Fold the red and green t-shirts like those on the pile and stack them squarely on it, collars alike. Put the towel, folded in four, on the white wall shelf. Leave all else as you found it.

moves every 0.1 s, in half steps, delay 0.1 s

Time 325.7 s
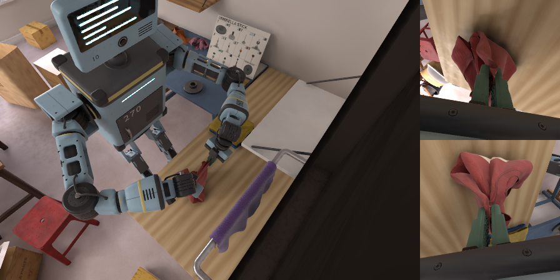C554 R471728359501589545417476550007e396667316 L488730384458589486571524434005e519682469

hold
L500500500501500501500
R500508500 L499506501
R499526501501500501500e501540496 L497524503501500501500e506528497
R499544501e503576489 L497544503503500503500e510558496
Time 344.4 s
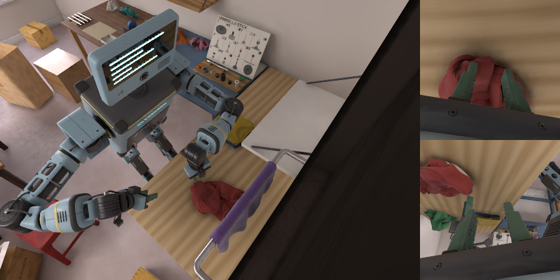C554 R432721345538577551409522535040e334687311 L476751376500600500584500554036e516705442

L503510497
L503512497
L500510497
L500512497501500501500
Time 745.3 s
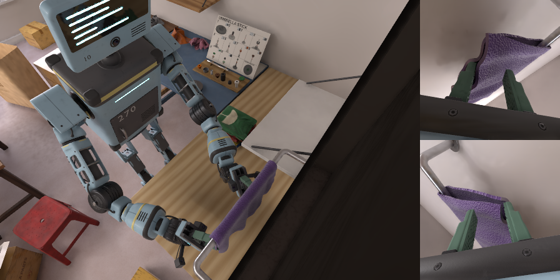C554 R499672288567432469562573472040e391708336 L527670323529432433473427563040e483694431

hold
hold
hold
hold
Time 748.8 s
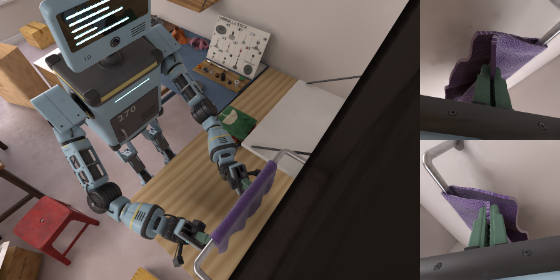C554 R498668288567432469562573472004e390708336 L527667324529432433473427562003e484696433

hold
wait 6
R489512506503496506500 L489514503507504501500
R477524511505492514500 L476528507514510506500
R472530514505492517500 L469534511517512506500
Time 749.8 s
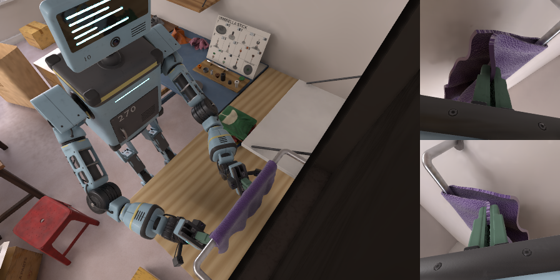C554 R497669289568433469561575473004e388709335 L526668324528433431474425561003e485697435

R472526517505492517500 L466528511518512504500
R473526515505490517500 L469530511518512504500
R474526517505490517500 L472530511518512504500
R474524517505492517500 L472528511517512506500
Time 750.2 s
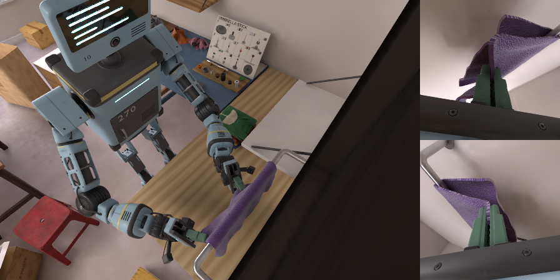C554 R491675292578444472552583480004e376713334 L519675326524444421482417553003e487707445

R474522517507492518500 L470524512517512506500
R476518515505492517500 L470520512518512504500
R477518517505492517500 L472520511518512504500
R477520517505492517500 L473520512520512503500
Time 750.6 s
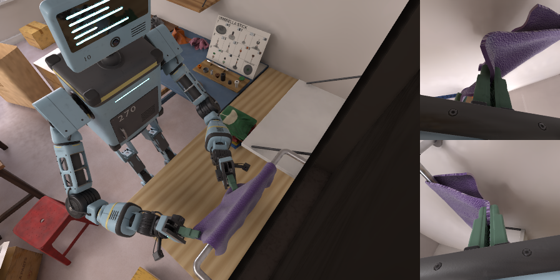C554 R485680296586456474542590487004e365715333 L513680329519456412490410543003e488712453

R477518517505492517500 L472518514520510503500
R474516517504492518500 L473516515520510503500
R476516518504492518500 L472516514518512502500
R477514517504492518500 L474516514518512502500
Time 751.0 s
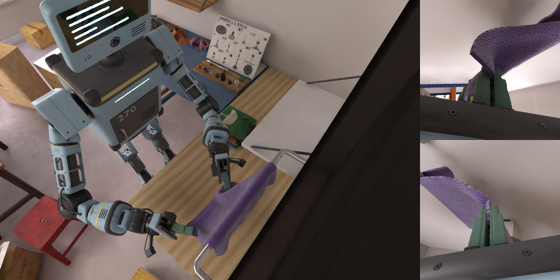C554 R480684299593469478530595492004e357716333 L506684332512470405495405530003e486717459

R477516517504492518500 L474516514518510502500e483520511
R477512517504492518500 L474512514518510502500e480518508
R476510515504492518500 L472510514520512503500e489512508
R476506518503492517500 L473506515520512503500e500504508
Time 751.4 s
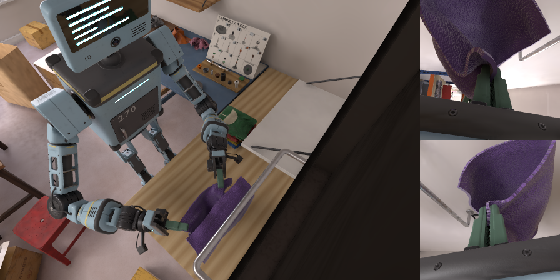C554 R475687303597483483517599497004e349714331 L501687335505483402498401517003e484720462

R477508520504492518500 L474508517521510502500e504502510
R477502520503496520500 L474502517520506500500
R476500518504500521500 L476500518520500500500
R477500520504502521500 L476498521521496502500
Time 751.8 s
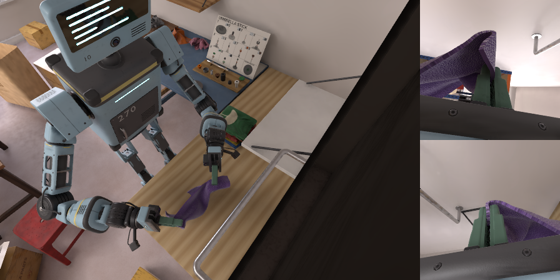C554 R470688307599497488503600499004e343710330 L495688339498498400500400502003e484721463

R479498521503502520500 L477496522521496502500
R480496522503502520500 L481496524521496499500
R480496522504504521500 L481496524521496499500
R480494522504504521500 L481494527523494500500
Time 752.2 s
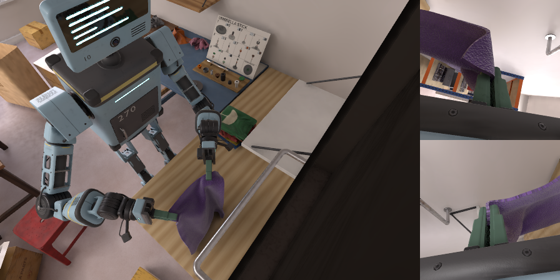C554 R465688312598513487487599502004e341711330 L490688344500513401500401487003e481723463

R480492522504504521500 L481494527523494500500
R480490525504502521500 L483490528521496502500
R483490525503502520500 L484490527520496500500
R490494515501502513500 L490494518514496500500
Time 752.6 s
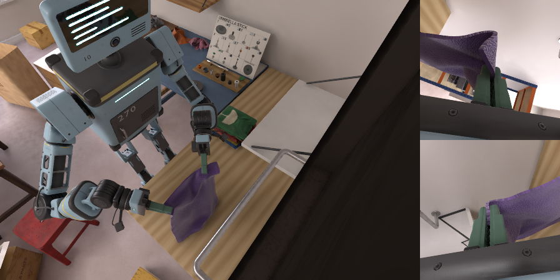C554 R461687317595529485472596505004e341708328 L486686350504529404501404471003e482721461

hold
R500500500
hold
hold
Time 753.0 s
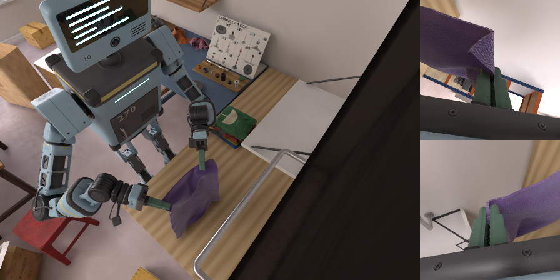C554 R459686319593534484467594506004e342706326 L485686352506534406502406466003e483720460

hold
hold
hold
hold
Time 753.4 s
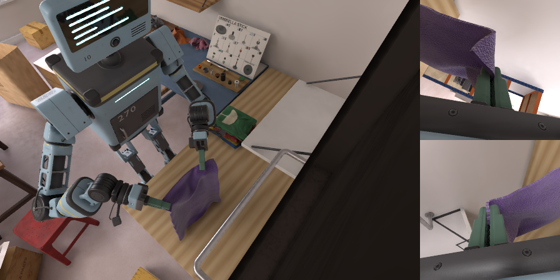C554 R459686319593534484467594506004e342706326 L485686352506534406502406466003e483720460

hold
hold
hold
hold
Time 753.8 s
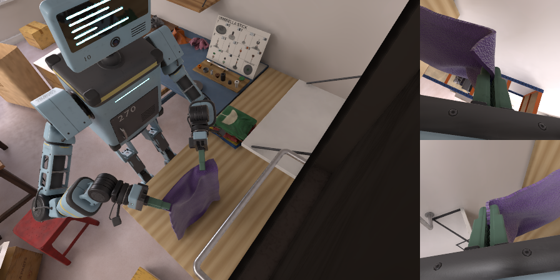C554 R459686319593534484467594506004e342706326 L485686352506534406502406466003e483720460

hold
hold
hold
hold
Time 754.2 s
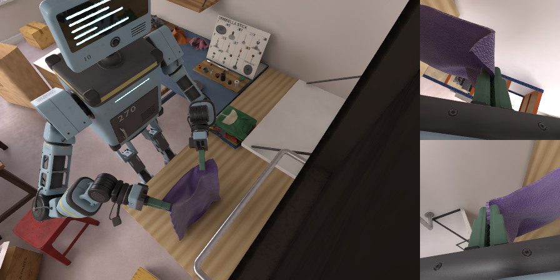C554 R459686319593534484467594506004e342706326 L485686352506534406502406466003e483720460

hold
hold
hold
hold
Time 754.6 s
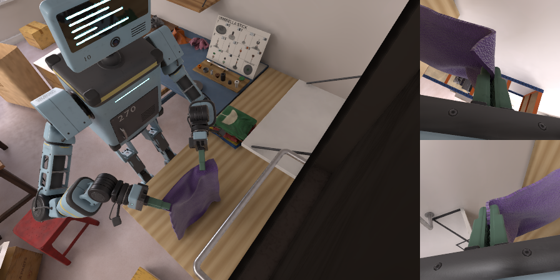C554 R459686319593534484467594506004e342706326 L485686352506534406502406466003e483720460

hold
R501494501506504503500 L500492500501498507500
R500486503510508504500 L500484503503494514500
R500482506511510506500 L501482504503490517500
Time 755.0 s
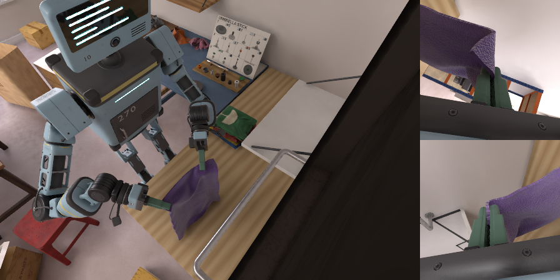C554 R459685319592535483466594508004e343706326 L485685352505535406504406466003e482720459

R500484508511510506500 L504482507503490517500
R500486511513510504500 L506482509503492517500e490498482
R500486511514512506500 L504484510503492517500
R501486513513512507500 L506488511504490518500
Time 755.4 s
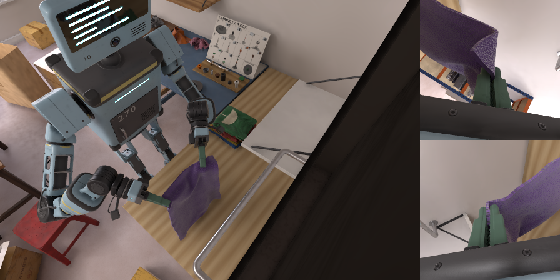C554 R459682321589540480463591518004e348706325 L485681353507537407518408465003e481719455

R501486516511510506500 L507486513503490517500
R501488518511510506500 L508488514503490517500
R501490518511510506500 L508490514503492517500
R503490520510512507500 L510490516505494514500
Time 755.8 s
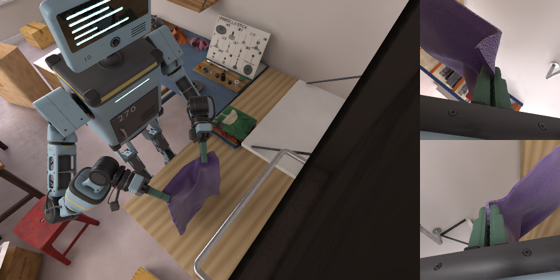C554 R460679324586546477461587530004e356705324 L487678356508540409532412464003e480718453

R504492524508514509500 L511492520508496509500
R505492531506514509500 L515492524511498506500
R507492538506516509500 L519492531511500503500
R508492545504516510500e565476498 L522492537511502503500
